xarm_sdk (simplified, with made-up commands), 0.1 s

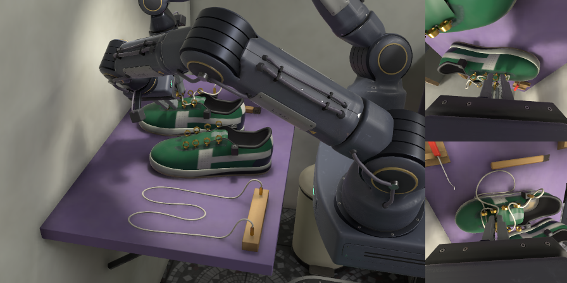R 532 -139 107, -21 3 -98, -97 9 21, 5. L 536 -75 96, -22 -65 -73, 97 -10 -21, 13. Base. Camera 210 913 645, 18 -82 -54, -98 -22 0
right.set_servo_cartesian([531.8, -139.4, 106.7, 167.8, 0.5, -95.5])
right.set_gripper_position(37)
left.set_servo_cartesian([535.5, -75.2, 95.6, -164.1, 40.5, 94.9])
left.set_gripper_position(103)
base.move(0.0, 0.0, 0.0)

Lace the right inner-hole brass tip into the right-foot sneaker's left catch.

right.set_servo_cartesian([530.5, -137.5, 102.4, 167.8, 1.3, -95.5])
right.set_gripper_position(0)
left.set_servo_cartesian([535.1, -75.8, 95.2, -164.1, 40.5, 94.9])
